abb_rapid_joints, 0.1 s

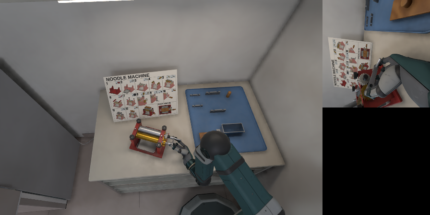R joints 0 65 129 -93 137, 570 13 86, 87 41 28, 48 -54 -69, 43, tips 15 9 125, 23 99 125, 4 34 118. Torso joints 657. Base. Camera 321 265 1012, 43 -30 -85, -57 -82 0
MoveAbsJ [-0.1,64.9,129.1,-93.1,137.2], vmax, fine, tool0;
g_MoveTo 43.0;
Set_thumb [14.9,8.7,124.8];
Set_index [23.3,98.9,124.6];
Set_middle [4.2,34.5,117.8];
Set_torso [657.2];
Set_base [0.0,0.0,0.0];

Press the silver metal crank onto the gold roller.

MoveAbsJ [-0.6,64.0,128.6,-90.8,137.8], vmax, fine, tool0;
g_MoveTo 28.0;
Set_thumb [17.9,35.2,121.2];
Set_index [21.2,70.8,125.5];
Set_middle [4.0,34.6,118.3];
Set_base [0.1,0.0,0.0];
